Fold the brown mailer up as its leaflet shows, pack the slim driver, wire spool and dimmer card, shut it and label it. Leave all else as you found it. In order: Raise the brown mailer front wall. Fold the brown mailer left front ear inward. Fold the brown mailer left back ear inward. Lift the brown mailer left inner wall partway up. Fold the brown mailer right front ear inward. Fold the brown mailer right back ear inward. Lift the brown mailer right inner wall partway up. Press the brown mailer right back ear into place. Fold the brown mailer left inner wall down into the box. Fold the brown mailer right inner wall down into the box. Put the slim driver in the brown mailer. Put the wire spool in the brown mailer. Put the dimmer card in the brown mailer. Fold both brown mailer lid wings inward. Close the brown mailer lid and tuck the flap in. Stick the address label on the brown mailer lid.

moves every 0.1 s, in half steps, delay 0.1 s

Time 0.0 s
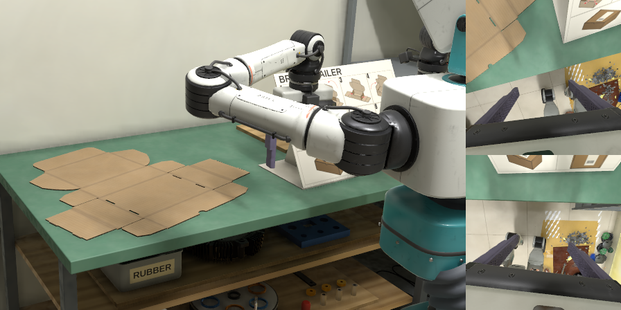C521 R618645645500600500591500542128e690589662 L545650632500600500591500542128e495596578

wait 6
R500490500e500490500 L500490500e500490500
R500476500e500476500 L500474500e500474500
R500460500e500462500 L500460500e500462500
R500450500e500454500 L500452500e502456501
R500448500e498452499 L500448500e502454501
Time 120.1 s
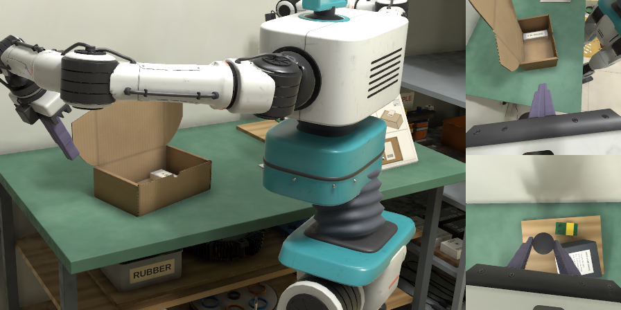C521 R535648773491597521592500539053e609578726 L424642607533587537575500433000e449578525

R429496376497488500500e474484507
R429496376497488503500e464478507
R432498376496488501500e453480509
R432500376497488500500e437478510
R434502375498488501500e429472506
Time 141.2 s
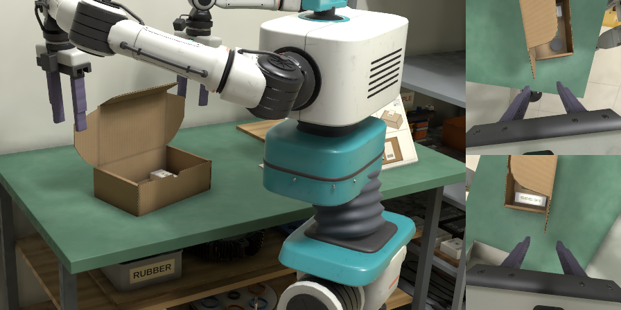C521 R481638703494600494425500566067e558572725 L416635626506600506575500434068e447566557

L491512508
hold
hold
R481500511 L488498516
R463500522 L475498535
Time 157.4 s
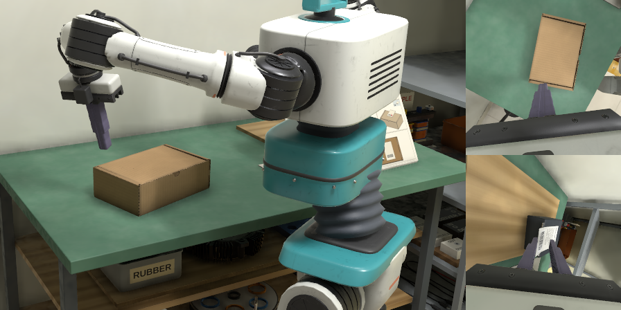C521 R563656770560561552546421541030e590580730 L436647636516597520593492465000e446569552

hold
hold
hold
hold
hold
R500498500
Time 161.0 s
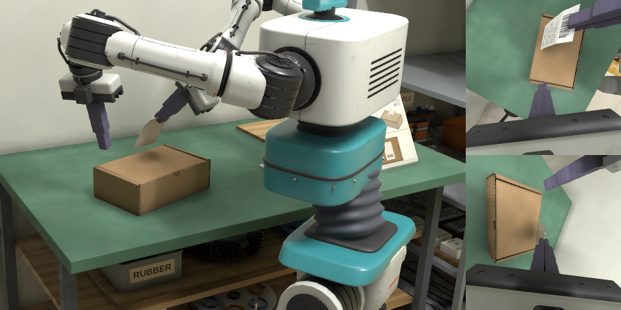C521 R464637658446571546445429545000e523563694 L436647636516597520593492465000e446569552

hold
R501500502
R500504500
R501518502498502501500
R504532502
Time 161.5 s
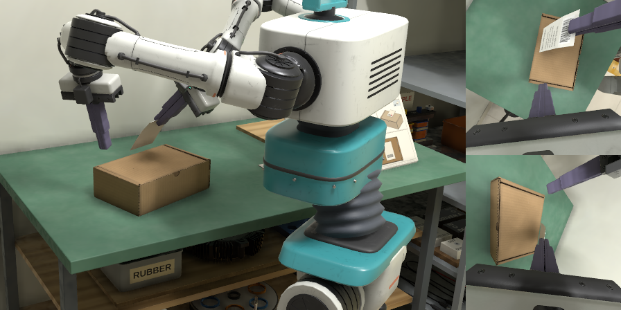C521 R464639658446571545446429545000e522564694 L436647636516597520593492465000e446569552

R509532495498502501500
R514528488 L502502506
R517524486 L524508537500500497500
R518526487 L546518568e506500561
R516530488 L555524582
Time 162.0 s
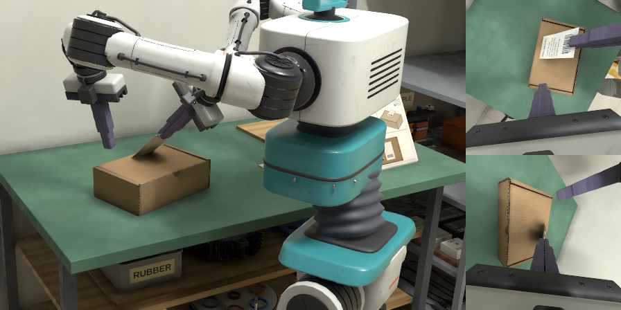C521 R468647655446571545446429546000e520569692 L441649644518596520593490465000e447569559

R515532487 L554522577
R514534488 L549524566
R511534491 L543526555
R506530495 L538528549
R503526497 L534530542e514508541
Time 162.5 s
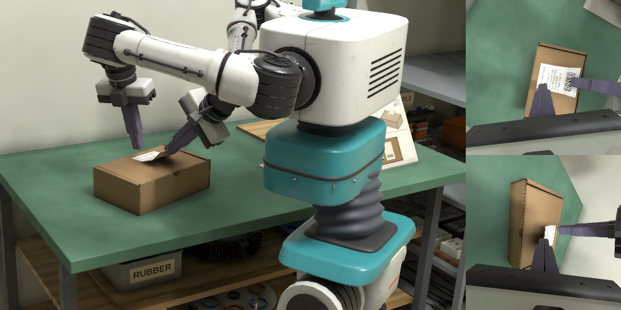C521 R471655653446571545447429546000e517575689 L454656661517597519593490465000e450574576

R502516499 L521528524e508510525
L507524508e502510509
L500522500
L498518501
L500512500
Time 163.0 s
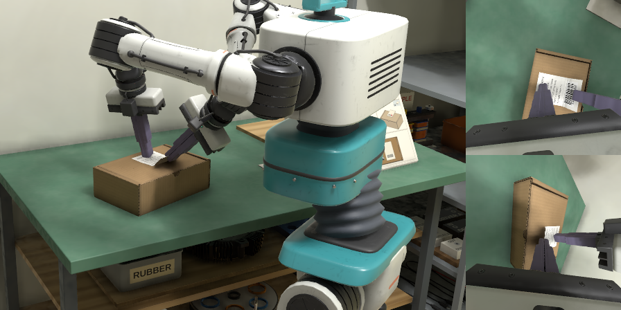C521 R471657652446571545446429546000e516576688 L457661665517597520593491465000e451576579

hold
hold
R500500500500500500516
hold
hold
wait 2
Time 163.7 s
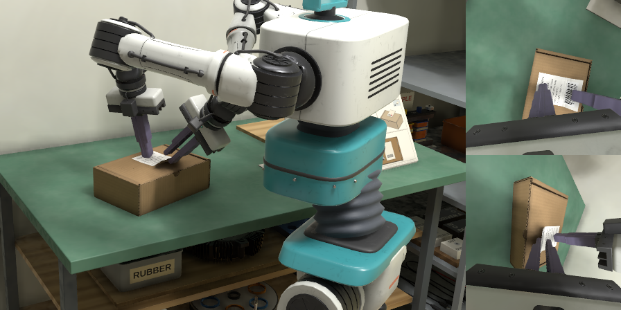C521 R471658652446571546447429546016e516576688 L457662665517597520593491465000e451576579

R500498500
hold
hold
R503498497
R511490491
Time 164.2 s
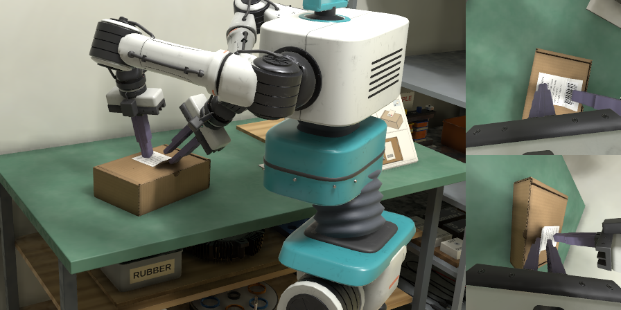C521 R472657652446571545447429546016e516576688 L457662665517597520593491465000e451576579

R515484487e496486490
R517482486
R518478490
R520472499
R519466518
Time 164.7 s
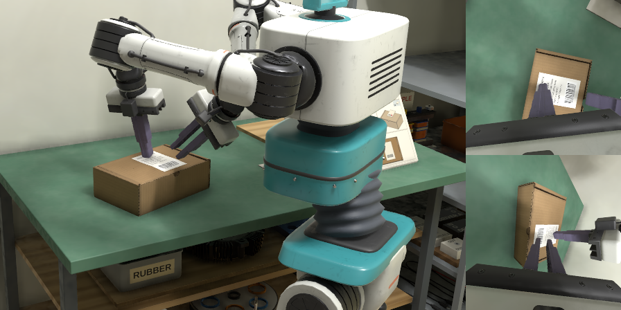C521 R477651649446571545447429546016e516572687 L457662665517597520593491465000e451576579

R516468542499500498500
R507476569497500497500 L502504499
R498486592496500495500 L503494497
R494492609495500494500 L518488484
R494492614491500492500e608480594 L539488466
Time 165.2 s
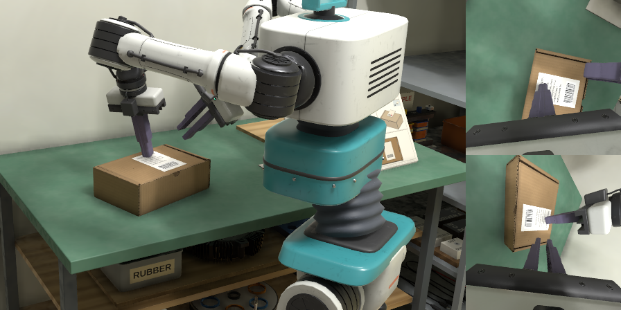C521 R478645670448574543444433548016e532566707 L458660663517597520593491465000e451574578

R498488616488500492500e622482585 L541502465
R500486616486498491500e626492571 L524520479
R499488612488498492500e614502555 L508522493
R497492603490500495500e591508537
R496496575495500497500e558508521 L502504496
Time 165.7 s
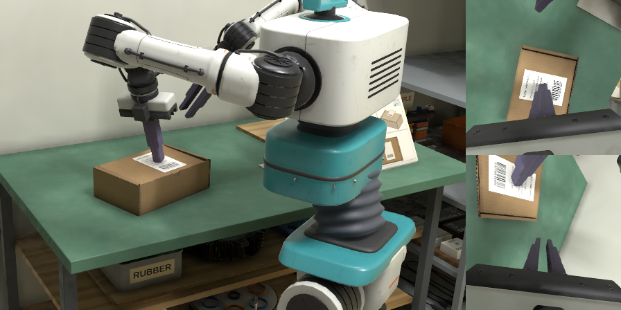C521 R477642700453582533439443555016e563565725 L464662658517596520593491465000e449573574

R498500534e526504509 L503492495
Re504500502 L520486483
L539488469
L539504466
L523520480
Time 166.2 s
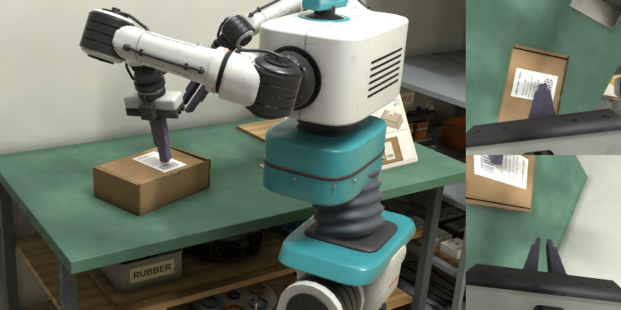C521 R477642704454582532439444555016e566565726 L471661653517597520593491465000e449570569

L509522492
L503514497
hold
hold
R498500501500500500534 L503498497499500498540e502492499
L502480496499500498540e503484497
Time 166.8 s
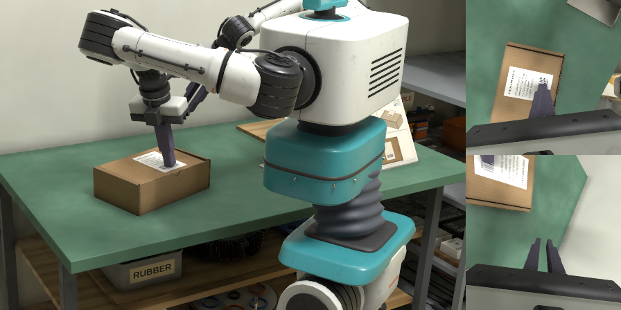C521 R477642704454582533439444555016e566565726 L471662652517596520593491465000e449570569

L495444491500500500540e501472480
L483418480500500500540e501462465
R502500499 L462432456e496472440
L441462432e491490420
L432478422e493500413
